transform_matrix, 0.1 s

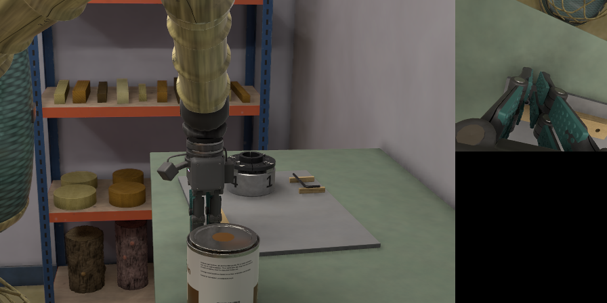R 498 -212 40, 1 0 -100, 1 100 0, 9. Base. Camera 300 -1291 517, 21 94 -29, 98 -21 2
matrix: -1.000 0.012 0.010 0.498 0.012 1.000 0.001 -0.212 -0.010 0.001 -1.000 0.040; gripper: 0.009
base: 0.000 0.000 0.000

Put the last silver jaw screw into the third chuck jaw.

matrix: -1.000 0.013 0.010 0.498 0.013 1.000 0.001 -0.211 -0.010 0.001 -1.000 0.040; gripper: 0.007
